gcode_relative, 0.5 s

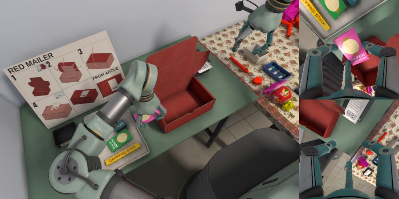R 487 -214 252, 15 15 -98, 5 -99 -15, 74, tips 0 -45 146, 39 23 146, -39 23 146. L 465 208 111, 1 0 -100, 100 1 1, 62, tips 0 45 146, 30 -22 145, -28 -20 145. Base. Camera 163 302 707, 52 -19 -83, -45 -89 -8

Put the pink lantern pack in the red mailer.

T1 G91 G1 X0.5 Y-1.0 Z-0.5 A0.0 B0.0 C0.0 S74.0
T2 G91 G1 X12.6 Y-87.4 Z-2.3 A0.0 B0.1 C0.5 S47.0
T2 M100 (index) 0.2 1.3 0.0
